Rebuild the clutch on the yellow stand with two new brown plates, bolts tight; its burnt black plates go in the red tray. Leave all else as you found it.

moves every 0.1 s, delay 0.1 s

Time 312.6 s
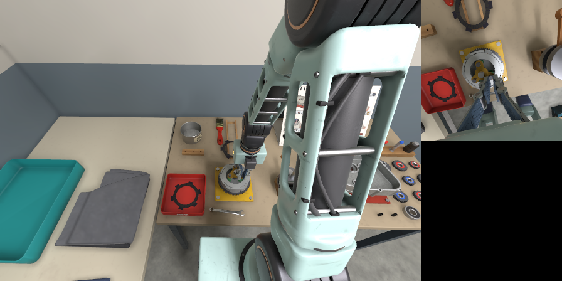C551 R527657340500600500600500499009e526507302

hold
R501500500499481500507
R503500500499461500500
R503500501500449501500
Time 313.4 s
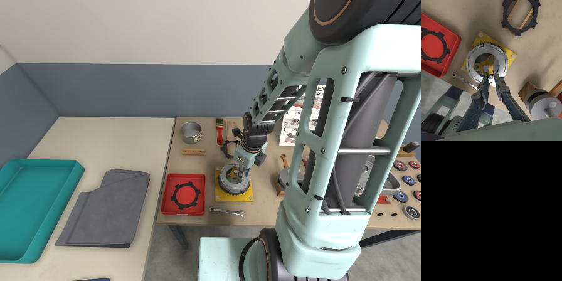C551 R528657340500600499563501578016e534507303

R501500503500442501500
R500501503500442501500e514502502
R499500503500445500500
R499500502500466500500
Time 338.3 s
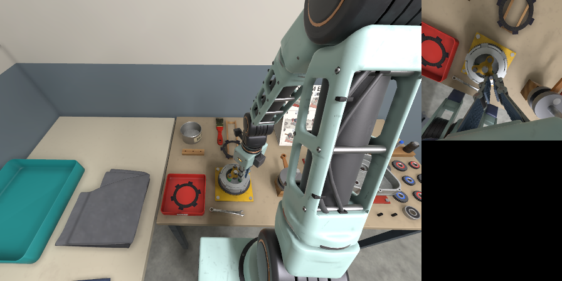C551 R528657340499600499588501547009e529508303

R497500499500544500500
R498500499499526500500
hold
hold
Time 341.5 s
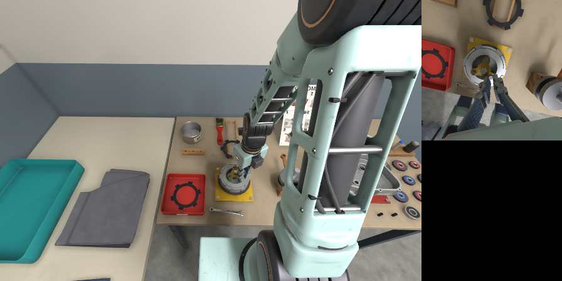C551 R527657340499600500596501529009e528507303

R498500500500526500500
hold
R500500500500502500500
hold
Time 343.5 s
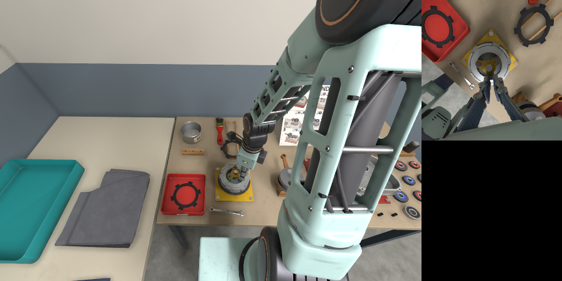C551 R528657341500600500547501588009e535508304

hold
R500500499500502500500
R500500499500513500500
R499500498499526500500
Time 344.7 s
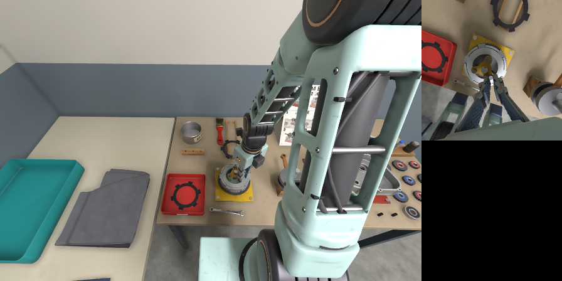C551 R528657340500600499582501557012e531508303

R500500500500500500500
hold
R500498500
R499490501
R498484504500497500500
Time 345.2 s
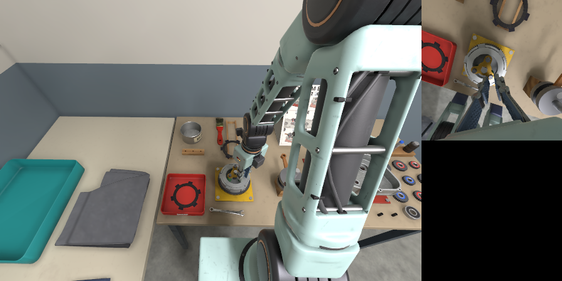C551 R528657340500600499582501557015e531507303

R489487517500484500500
R481495529500471500500
R482502529500472500500e496509518
R487506521500480500500
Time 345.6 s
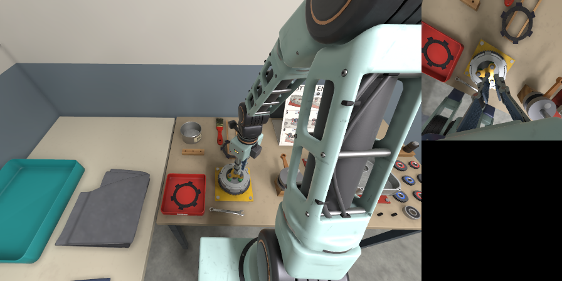C551 R523652347500600499567501574015e531507302

R492509510500489500500
R497511503
R500507500
hold
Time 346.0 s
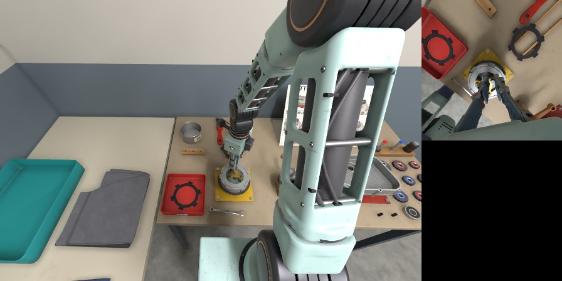C551 R520656352500600499552501586015e530511309

R500500500
hold
R500500500500501500492
R501500501500506500500
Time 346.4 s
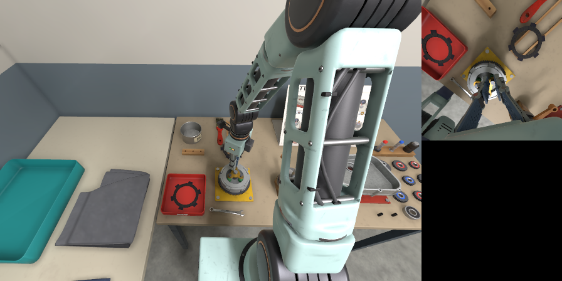C551 R520656352500600499552501585014e530511309

R501500501500514500500
R501500501500530500500
R502500502500545500500
R503500502500553500497
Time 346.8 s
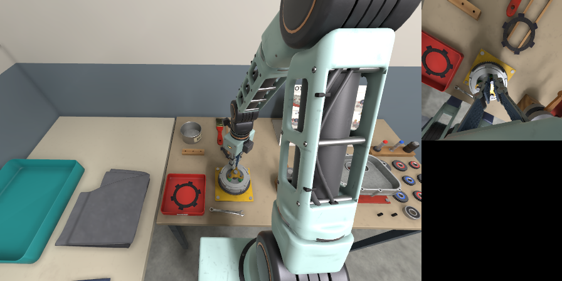C551 R520656353499600499577501563009e528511309

R503500501500554500500
R504500501500555500500
R504500500500555499500
R504500499500556499500
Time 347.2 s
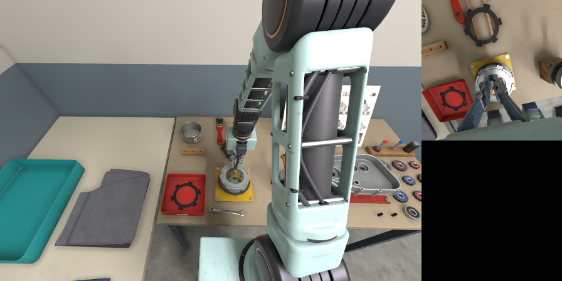C551 R522656353499600499597501476009e521511308

R504500498500554499500
R503500498500550500500
R503500498500543500500
R502500499500526499500
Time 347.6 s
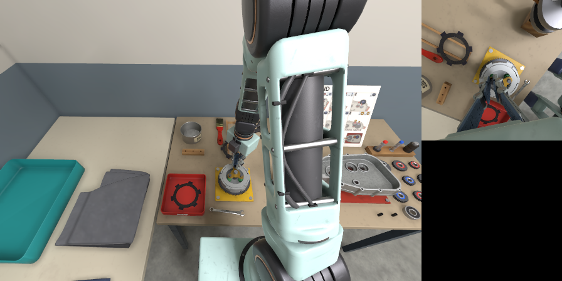C551 R523657353499600500560501420009e517511308

hold
R501500500
hold
R501500500500496500507
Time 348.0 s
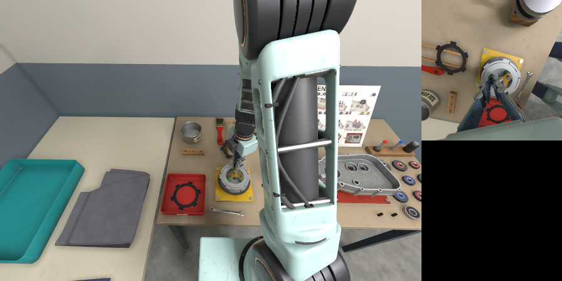C551 R523657353499600500547500412009e514512307

R500500501500481500500
R499500502500463500500
R498500502500450500500
R497500502500444500500
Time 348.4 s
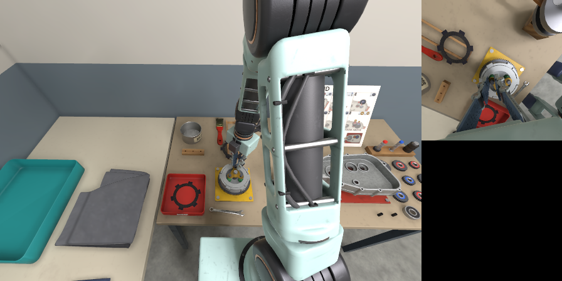C551 R523657353499600499576500435016e517511308

R496500501500442500500
R496500501500442500500
R496500500500442500500
R497500499500442500500
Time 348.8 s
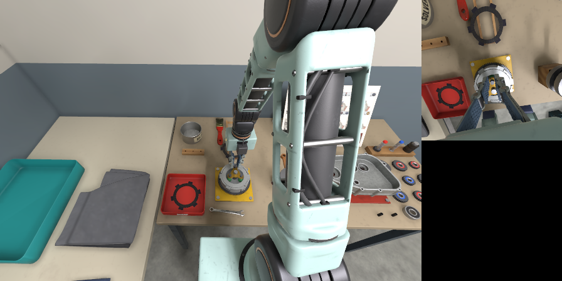C551 R521657353500600499599501517016e523511309

R497500498500441500500
R497500497500445501500
R499500498500466501500
hold
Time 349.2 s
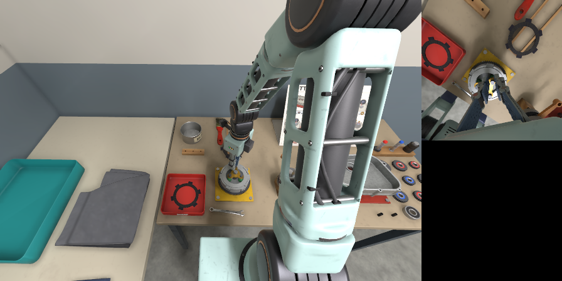C551 R520656353499600499555501583016e530511309

R500500500500499500500
hold
R500500500500501500492
R500500500500506500500
R500500501500514500500
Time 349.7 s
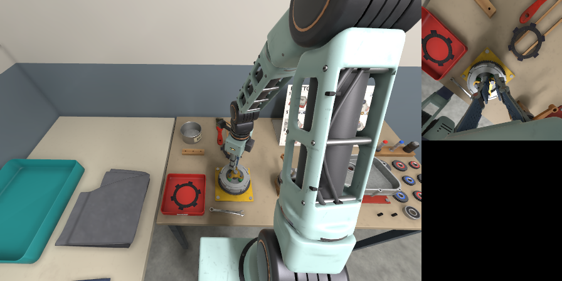C551 R520656353499600499553501585012e531511309

R501500502500530500500
R502500502500545500497
R503500502500552499500
R503500501500554499500
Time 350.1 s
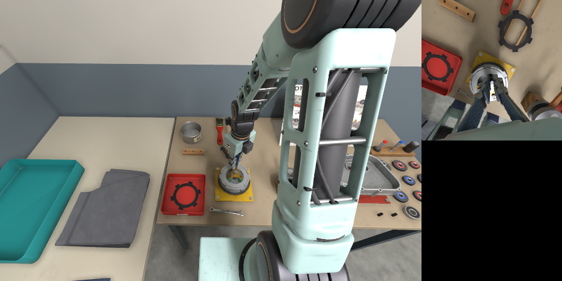C551 R520657353499600499583501556009e528511309

R504500501500556500500
R504500500500556500500
R504500499500556499500e480501498
R504500499500555499500e480502497
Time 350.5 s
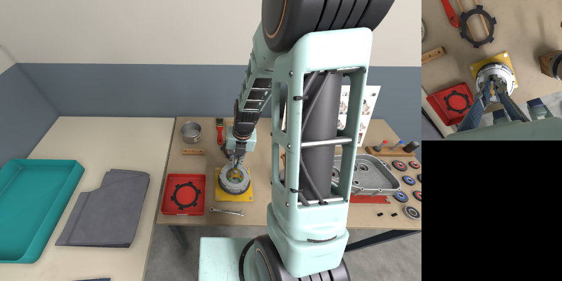C551 R522657353499600499597501476009e522511309

R503500498500550499500e484502498
R503500498500542499500
R502500499500526500500
R501500500500509500500
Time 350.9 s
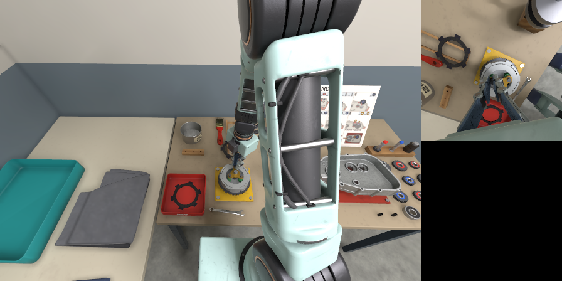C551 R523657353499600500555500416009e515512308

R501500500
hold
R501500500500496499507
R500500501500480499500
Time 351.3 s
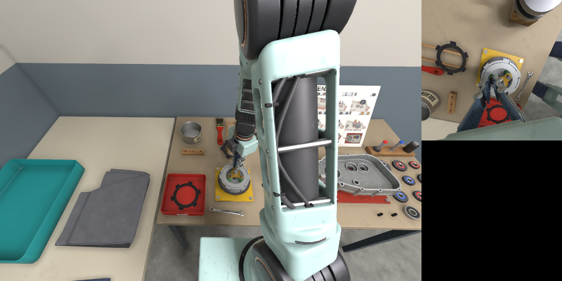C551 R523657352499600500547500412009e515512308

R499500502500462500500
R498500502500450500500
R497500502500444500500
R496500501500442500500
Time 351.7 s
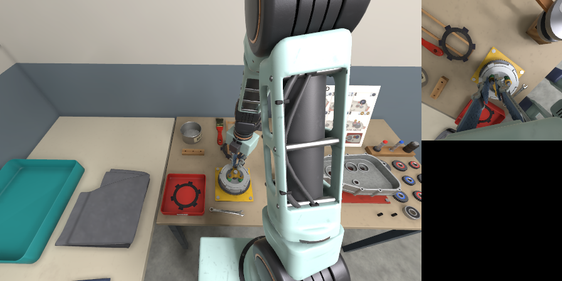C551 R522657353499600499582500443016e518511308

R497500501500441500500
R497500500500442500500
R496500499500442500500
R496500497500441500500
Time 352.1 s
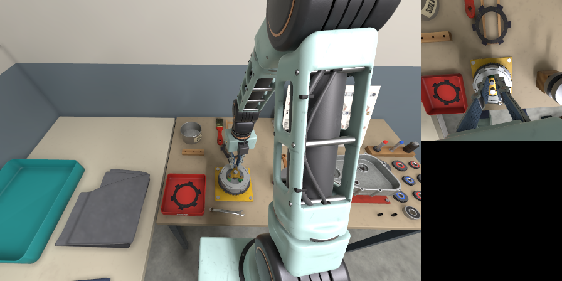C551 R521657353500600500596500527016e525511309

R497500497500446500500
R499500499499467500500
R500500500499489500500
R500500500
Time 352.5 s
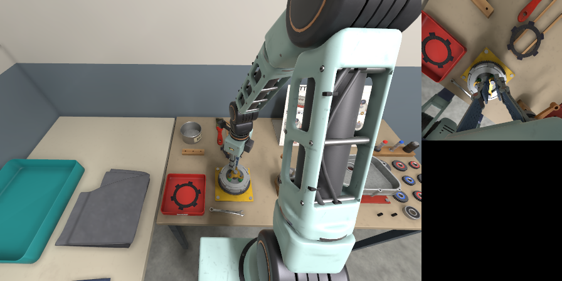C551 R520657353500600499552501585016e531511309

hold
R500500500500502500492
R500500500500506500500
R501500501500514500500
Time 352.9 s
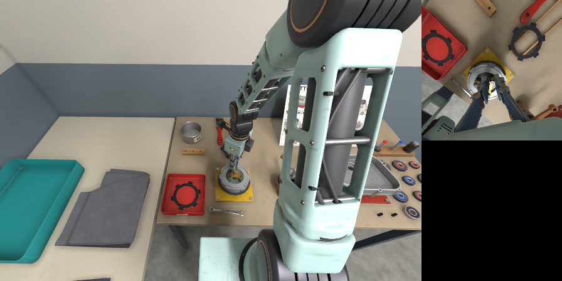C551 R520657353500600499554501584014e530511309

R501500501500530500500
R502500502500545500497
R503500502500552500500
R504500501500555500500e482500498
